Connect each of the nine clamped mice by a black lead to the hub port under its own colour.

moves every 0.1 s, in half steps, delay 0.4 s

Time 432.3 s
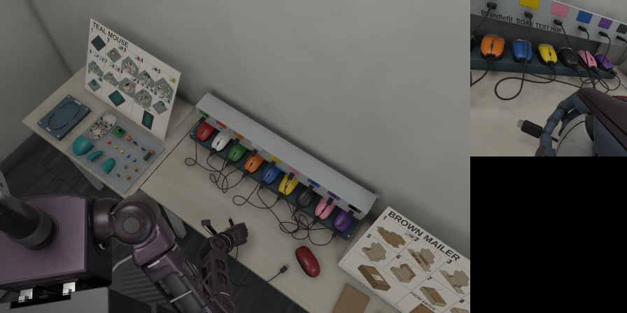C564 R506811335486591538594501534000t515532591i516543592m506537557r492534551l482534546e495732256

B505505500
B503504500
B502503500
hold
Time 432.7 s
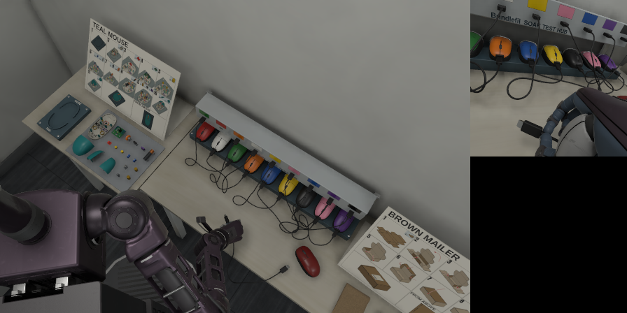C564 R502811337486591538594500534000t515532591i516543592m506537557r492534551l482534546e491732258

B501501500
B501501501
B502502501
B503503500
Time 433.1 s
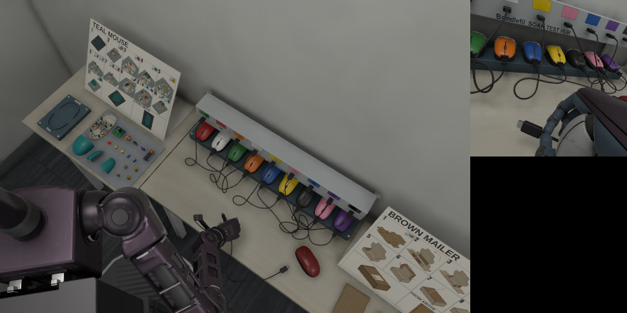C564 R500811338486591538594500534000t515532591i516543592m506537557r492534551l482534546e489732259

B505505500
B506506500
B506507500
B506507500
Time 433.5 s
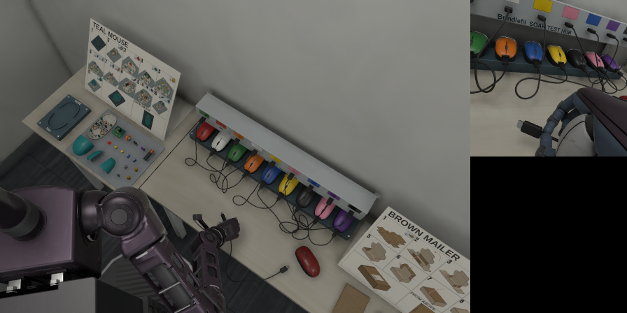C564 R500811339485591538594501535000t515532591i516543592m506537557r492535551l482534546e489732260

B507508500
B507508500
B507508500
B507508501
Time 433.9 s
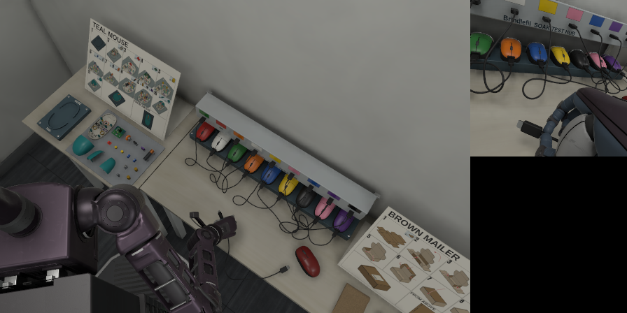C564 R497811341486591538594500535000t515532591i516543592m506537557r492534551l482534546e486732261

B507508501
B506507500
B506506500
B505505500
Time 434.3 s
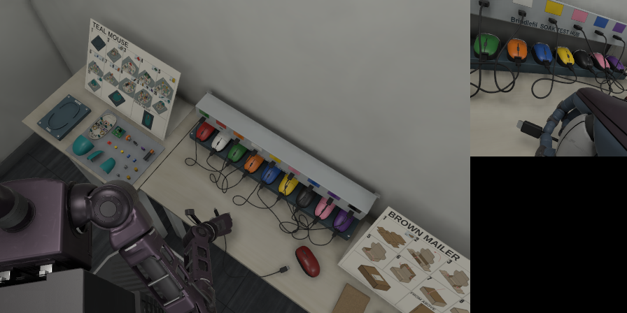C564 R494811343486591538594500535000t515532591i516543592m506537557r492535551l482534546e482732263

B504504500
B502503500
hold
B500501500
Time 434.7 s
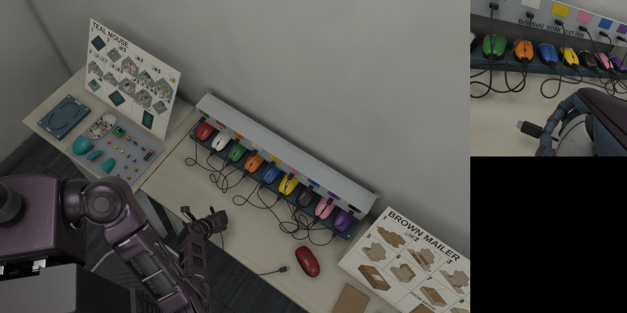C564 R490811345486591538594500535000t515532591i516543592m506537557r492535551l482534546e479732266

B501501500
B502502500
B504504500
B505505500
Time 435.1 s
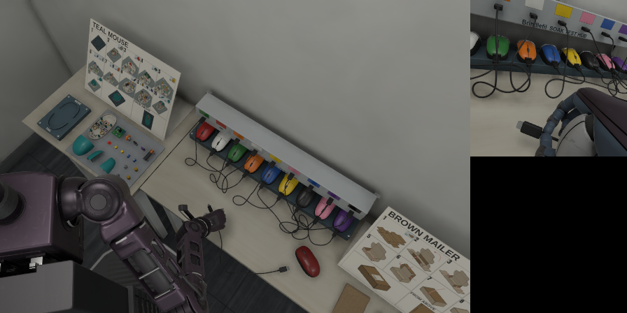C564 R489811346486591538594500535000t515532591i516543592m506537557r492535551l482534546e478732267

B505506500
B506507501
B506508501
B507508500
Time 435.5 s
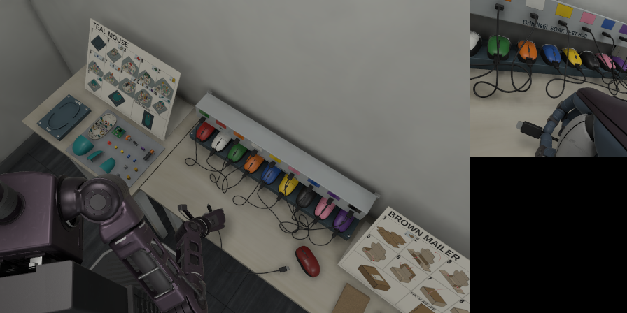C564 R488811346485591538594501535000t515532591i516543592m506537557r492534551l482534546e477732267

B507508500
B508508500
B507508500
B506507500
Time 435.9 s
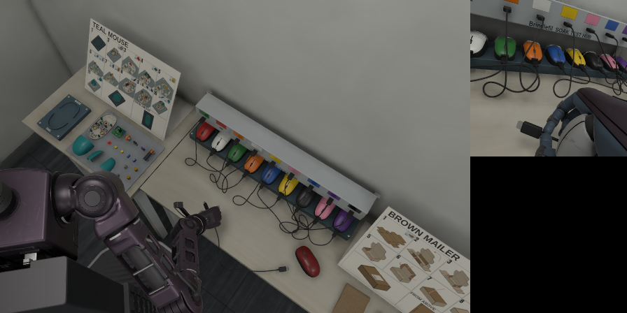C564 R485811349485591538594501535000t515532591i516543592m506537557r492535551l482534546e474732269

B506507500
B506506501
B505505500
B503504500
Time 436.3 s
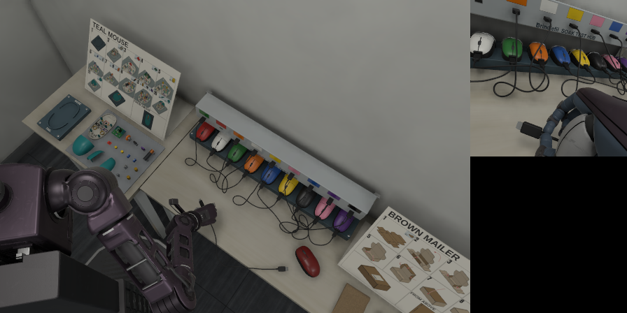C564 R481811351485591538594501535000t515532591i516543592m506537557r492535551l482534546e470732271

B502503500
hold
hold
B501501500
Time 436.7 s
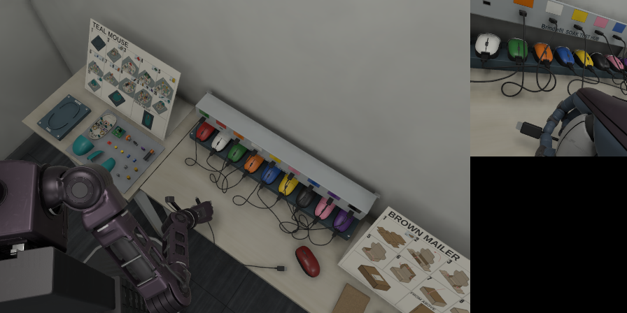C564 R478811353485591538594500535000t515532591i516543592m506537557r492535551l482534546e467732273

B502502500
B504504500
B505505500
B506506500
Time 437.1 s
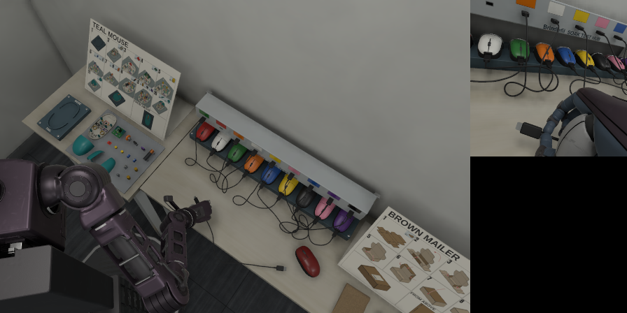C564 R477811353485591538594500535000t515532591i516543592m506537557r492534551l482534546e466732274

B506507500
B506508500
B507508500
B507508501
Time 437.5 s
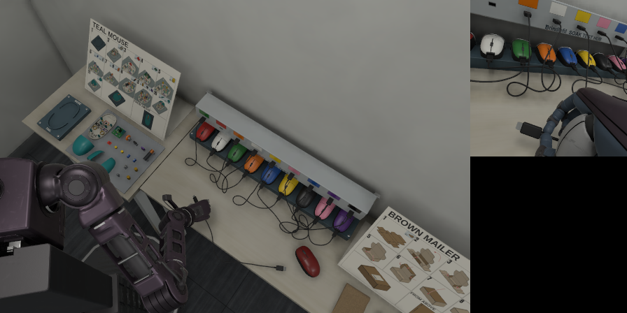C564 R476811354485591538594501535000t515532591i516543592m506537557r492535551l482534546e465732275

B507508501
B507508500
B507508500
B506507500
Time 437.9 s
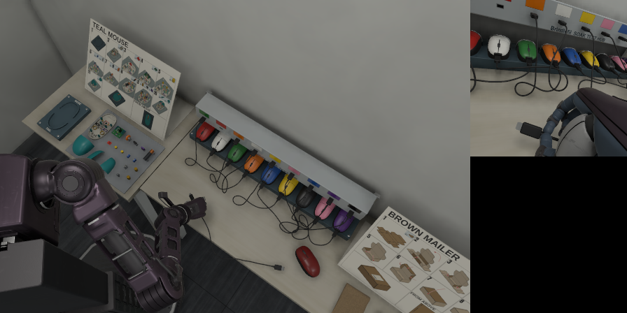C564 R472811356485591538594500535000t515532591i516543592m506537557r492535551l482534546e461732277

B506506500
B505505500
B504504500
B503503500
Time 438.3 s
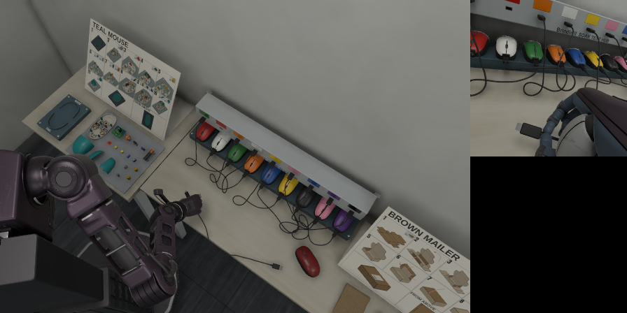C564 R468811359485591538594501535000t515532591i516543592m506537557r492535551l482534546e458732279

hold
hold
B500501501
B502503501
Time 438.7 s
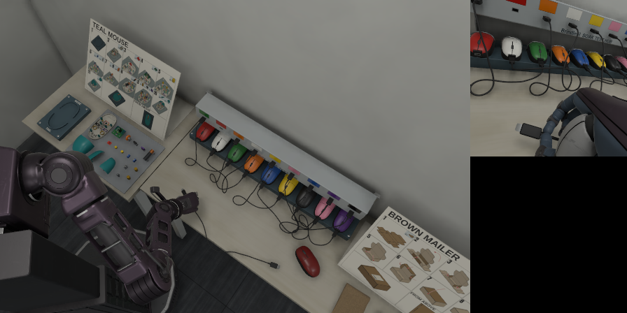C564 R466811361485591538594501535000t515532591i516543592m506537557r492535551l482534546e455732281

B503504500
B504505500
B505505500
B506506500
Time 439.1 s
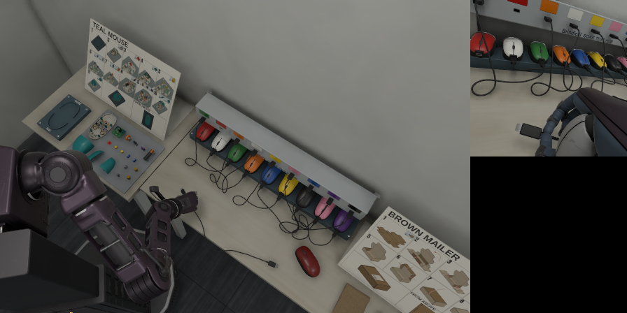C564 R465811361485591538594501535000t515532591i516543592m506537557r492535551l482534546e455732281

B506507500
B507508500
B507508500
B507508500
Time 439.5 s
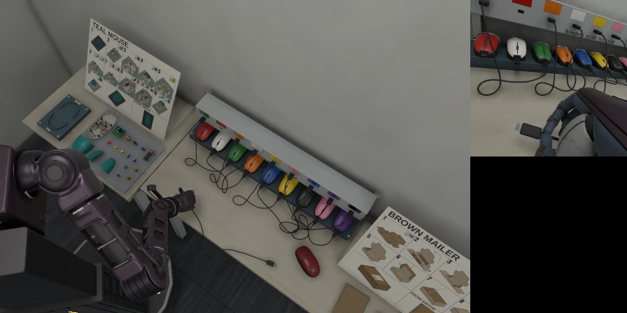C564 R463811362485591538594500535000t515532591i516543592m506537557r492535551l482534546e453732283

B507508501
B507508501
B507508500
B506507500
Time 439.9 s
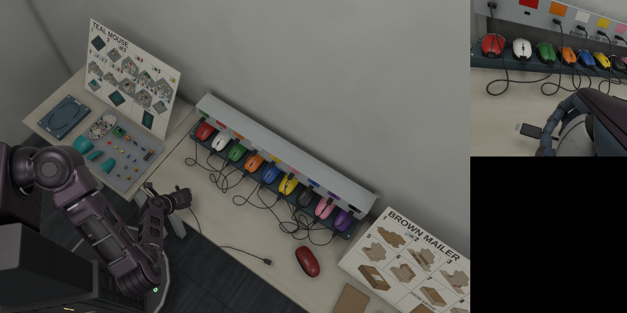C564 R460811364485591538594500535000t515532591i516543592m506537557r492534551l482534546e449732285

B505506500
B504504500
B503503500
B502502500
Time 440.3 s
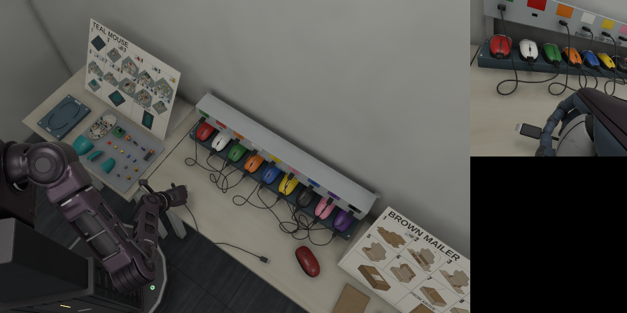C564 R456811367485591538594501535000t515532591i516543592m506537557r492535551l482534546e445732287

hold
B501501500
B502502500
B503503500
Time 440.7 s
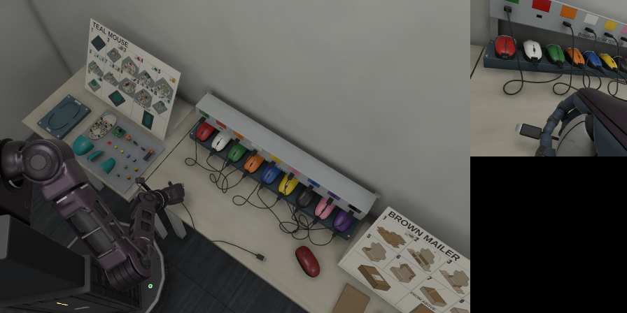C564 R454811368485591538594500535000t515532591i516543592m506537557r492535551l482534546e443732289

B503504500
B504505500
B505506500
B506507501
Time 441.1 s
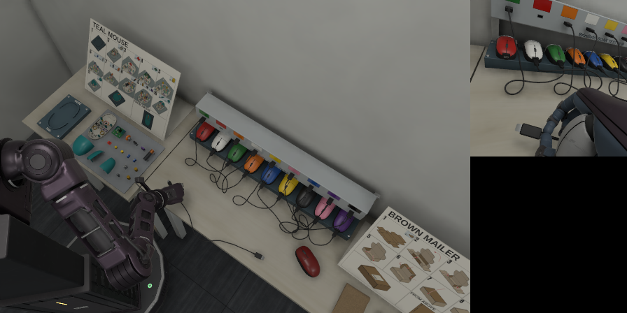C564 R453811368485591538594501535000t515532591i516543592m506537557r492535551l482534546e443732289

B507508501
B507508500
B508508500
B507508500
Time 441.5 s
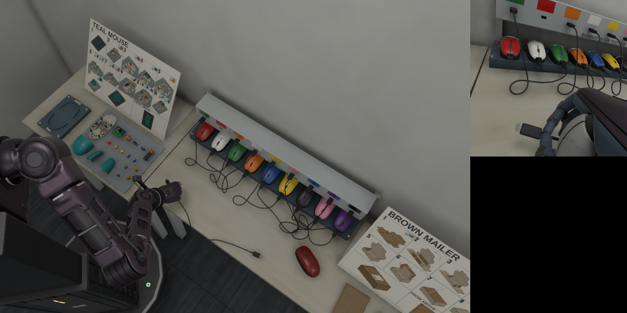C564 R451811370485591538594500535000t515532591i516543592m506537557r492534551l482534546e440732290

B507508500
B506507500
B506507500
B505506501
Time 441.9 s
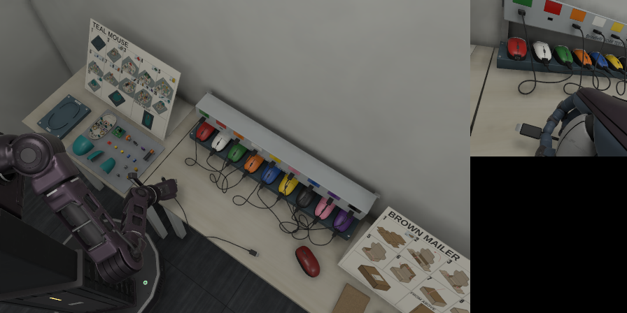C564 R447811372485591538594500535000t515532591i516543592m506537557r492534551l482534546e437732293

B505505500
B504503500
B502502500
B501501500
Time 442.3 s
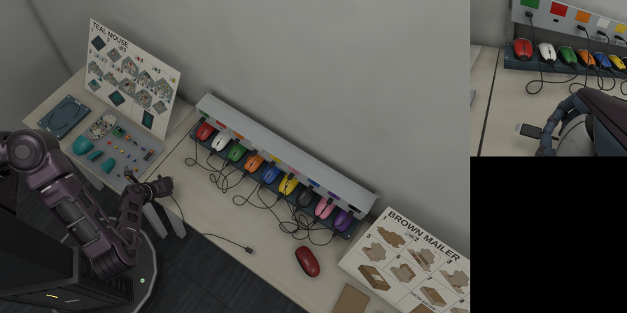C564 R444811374485591538594500535000t515532591i516543592m506537557r492534551l482534546e433732295

B501501500
B502503500
B503504501
B505506500
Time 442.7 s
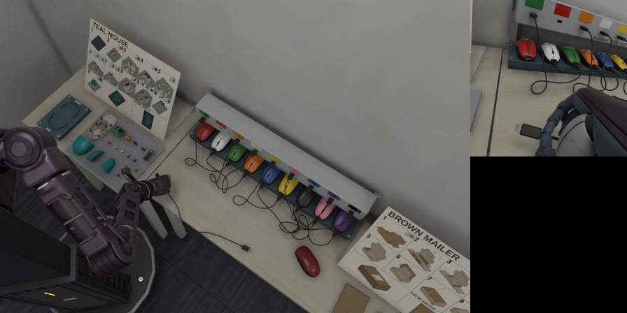C564 R442811376485591538593500535000t515532591i516543592m506537557r492534551l482534546e431732296

B506507500
B507508500
B506507501
B506506500
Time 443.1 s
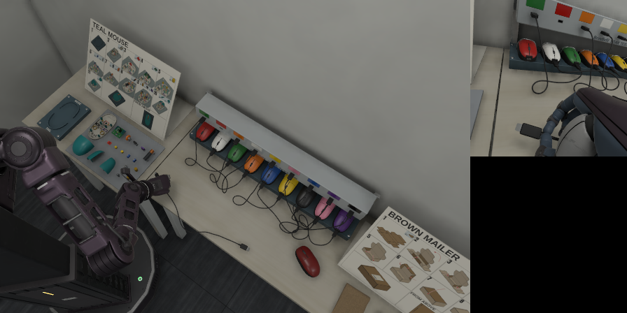C564 R441811376485591538593501536000t515532591i516543592m506537557r492535551l482534546e430732297

B504504500
B503503500
hold
hold
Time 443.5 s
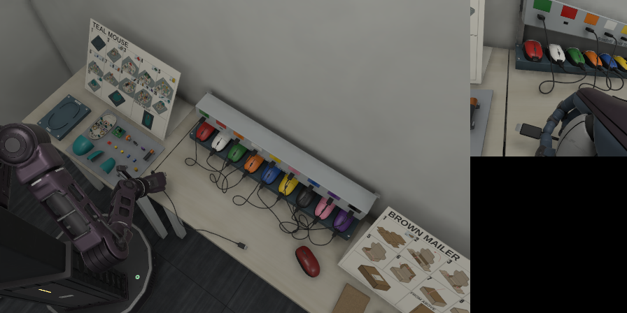C564 R437811378485591538593500536000t515532591i516543592m506537557r492535551l482534546e427732299

hold
hold
hold
hold
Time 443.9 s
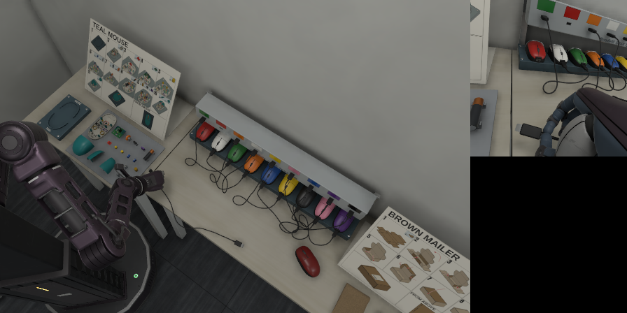C564 R436811379485591538593501536000t515532591i516543592m506537557r492534551l482534546e426732300

hold
hold
hold
hold
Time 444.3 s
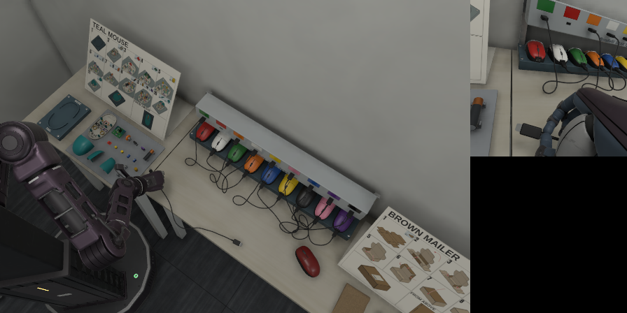C564 R436811379485591538593501536000t515532591i516543592m506537557r492535551l482534546e426732300

hold
R504498511500512500500
R512498523501528502500
R522496539503546503500
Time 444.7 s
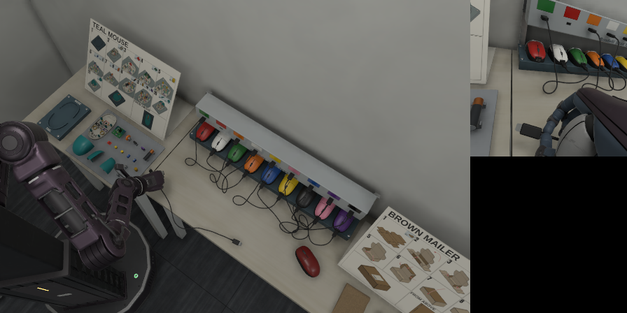C564 R436811379485591538593501536000t515532591i516543592m506537557r492534551l482534546e426732300

R529496545503558503500
R533496552501564504500
R534498554501566504500e462580566
R536498553501562504500e445584572
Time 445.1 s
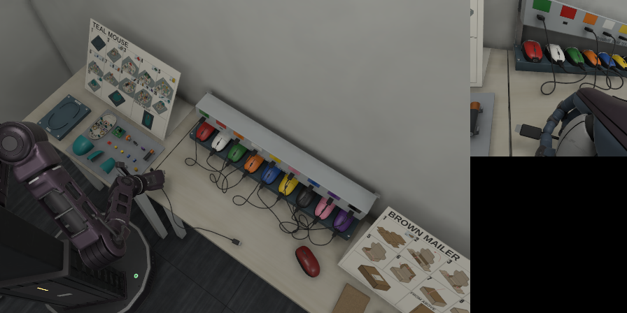C564 R437811381487591539596501529000t515532591i516543592m506537557r492534551l482534546e425734301

R537500551503558501500e429584580
R539504550503552501500e430576590
R543508551501548502500i500496498e436566603
R547510549501544502500i500497498r500500499e449552607
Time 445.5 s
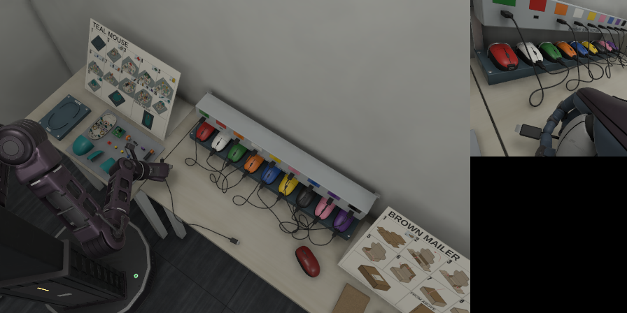C564 R444810390501590543599503490000t515532591i516543592m506537557r492535551l482534546e420747310

R545510544501538502500i500496498e462536602
R538510535502526499500t500504498e473522581
R531508523500514500500i501495497m500500499e481514560
R529508515i501496498r499501499l500500499e485508543
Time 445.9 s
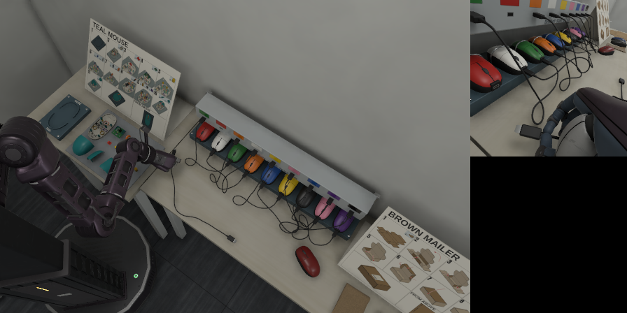C564 R452811399515590542590506456000t515532591i516543592m506537557r492535551l482534546e407761326

R528508513t500503498i501497498e489506536
R525510512l501500500e499502528
R523508511m500500501r500500501
R515504505l500500501
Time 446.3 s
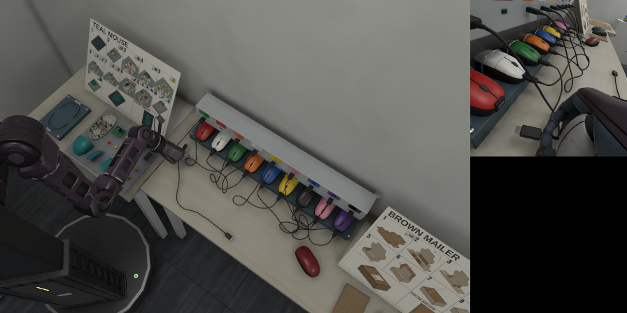C564 R460813406521590539580507440000t515532591i516543592m506537557r492534550l482534546e401766342

hold
hold
R498498501
hold
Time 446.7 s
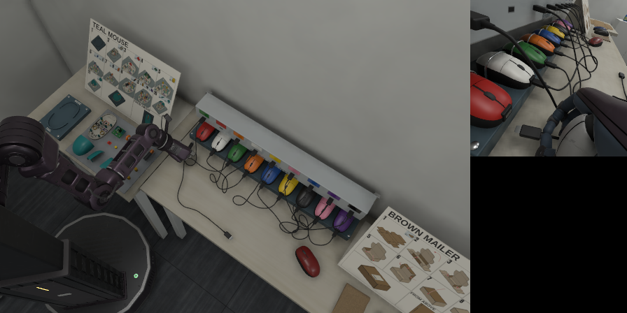C564 R465815408521590538580507440000t515532591i516543592m506537556r491535550l482534545e401767348

hold
R501498502503504501500
R501498502506510504500
R501498502511516507500
R501498504512518509500e485504524
R501498504511520507500
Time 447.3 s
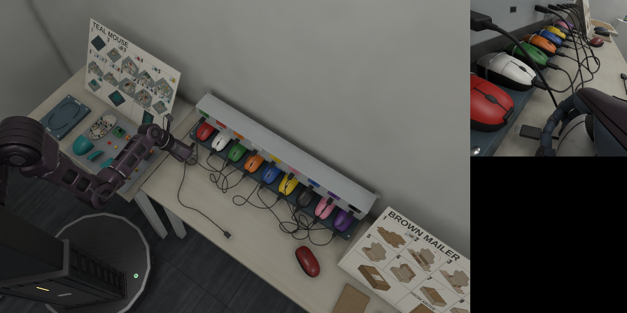C564 R466815409521590538580507440000t515532591i516543592m506537557r491535551l482534546e402767348

R501498504509516507500e481502530
R501500502506512504500
R500498500505508502500e486502520
R498498501
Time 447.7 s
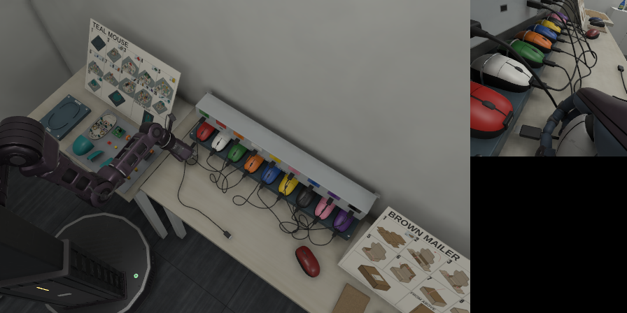C564 R467815409521588542574513434000t515532591i516543592m506537557r491535551l482534546e400767351

hold
hold
hold
hold
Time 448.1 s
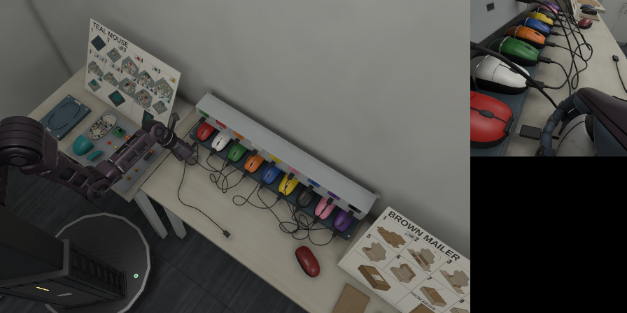C564 R467815410522587544567519428000t515532591i516543592m506537557r491535551l482534546e398768355

hold
R497500499
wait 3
R500498500e498500507
R503498503e495500515
R504498505e494498519
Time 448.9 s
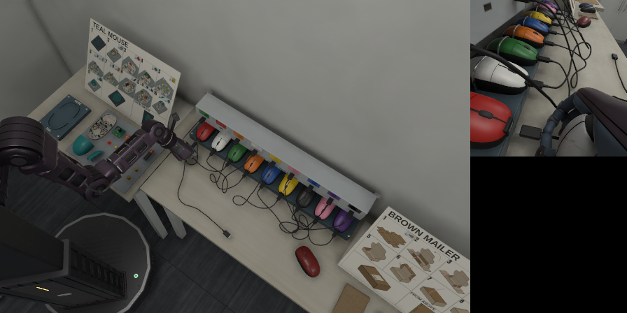C564 R467815410522587544567520428000t515532591i516543592m506537557r491535551l482534546e396768356

R505498507e494498519
R504498505
R502500506
hold
R501500504
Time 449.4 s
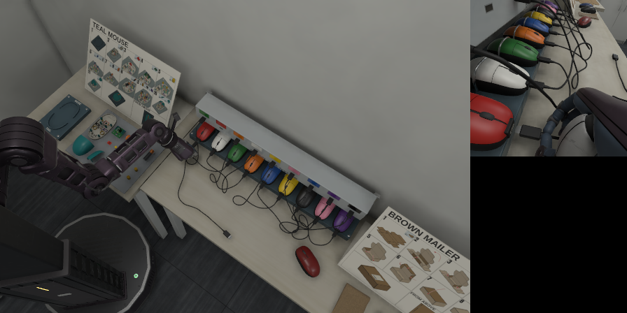C564 R468815410522587544567520428000t515532591i516543592m506537557r491535551l482534546e396768358

hold
Rt500504498i500496498
Rr500500499
Rm500501499l501500499
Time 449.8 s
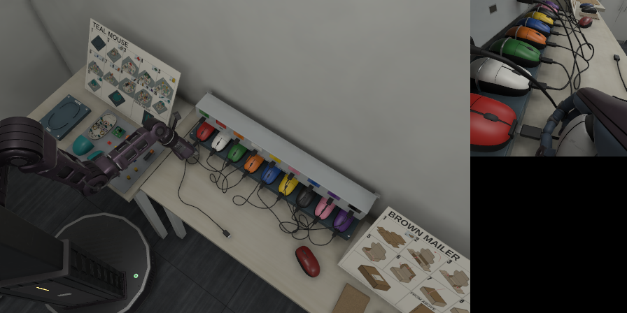C564 R468815411522587544567520428000t515532590i516543592m506537557r491535551l482534546e395768359

Rt501503499
Rt501504499r500500499
Ri501496498m500500499l500500499
Rr500500499
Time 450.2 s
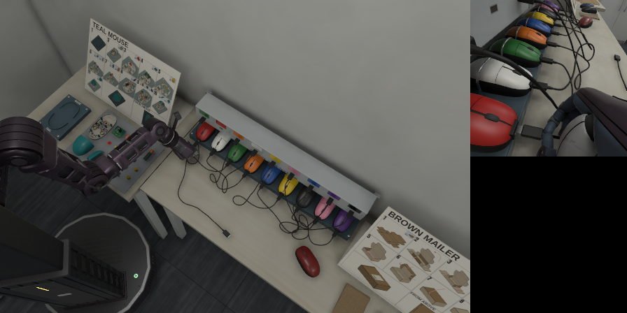C564 R468815411522587544567520428000t514533590i516542591m506537557r491535551l482534546e395768360

Rm500500499
hold
R499498503t501504498r500501499
Ri500496498
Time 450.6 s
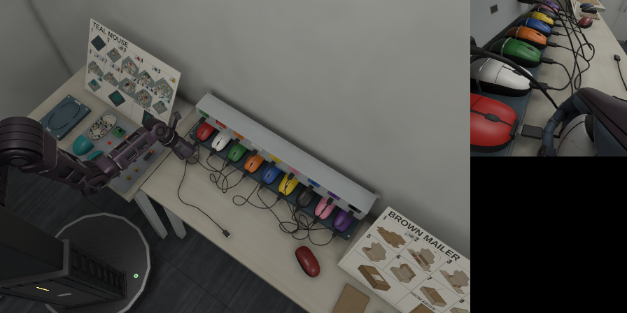C564 R468815411522587544567520428000t514534590i516542591m506537555r492535549l482534545e395768360

R499498503506500498500
R499500504514502491500
R499500504521502486500
R499502509522504484500
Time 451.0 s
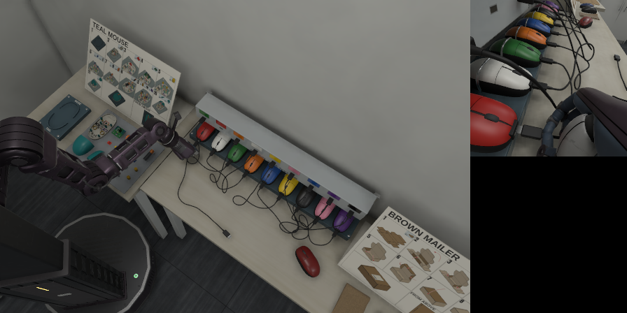C564 R468815411522587544567520428000t514534590i517542591m506537555r492535548l482534544e395768359

R502500512523504486500
R503500516521506486500
R506500517516504490500
R507500519511504494500
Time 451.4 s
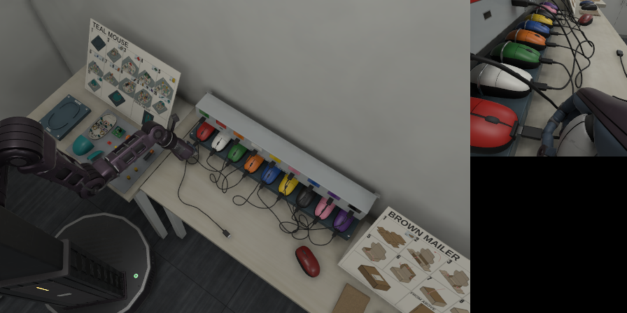C564 R468815411527581551567522429000t514534590i516542591m506537555r492536548l482534544e393768358

R509500518505504496500
R508500516
hold
hold
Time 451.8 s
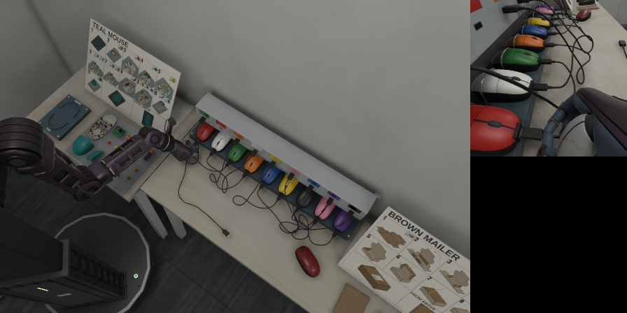C564 R469815412535573559566526430000t514534590i516542591m506537555r492536548l482534544e390768356

hold
R503500508t501503499
R500500500500500500500t501499500i500501500m499500501r500500501l500500501
R497500499t501492501i499510501m499499503r500498503
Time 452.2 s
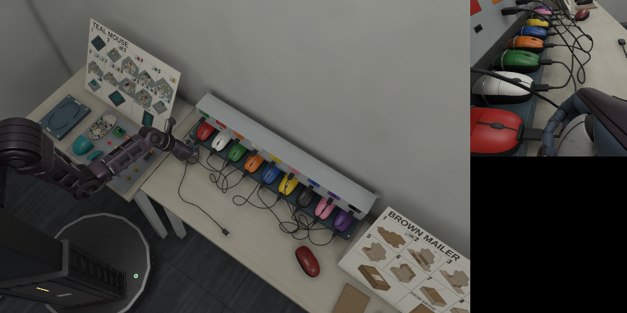C564 R469815413536572559565526429000t514534590i516542591m506537555r492536548l482534544e390768357

R497500499t500487502i498515501m499499507r500498506l500500504
R496496495t500486502i498516501l500499503
R493488487t500487502i499508500m500500504
R493472479t500494500m500500502r500500502l500500501
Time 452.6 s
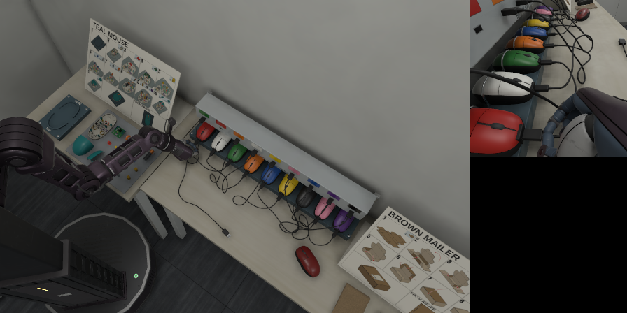C564 R469815413536572560566526429000t514534590i516543591m505537555r492536549l482534544e390768357

R488458470498502501500t500499499l501500501
R472458450495516504500t500502499e486502460
R454466429492530507500l500500501e488502447
R445474411489542510500l500500501e483500446
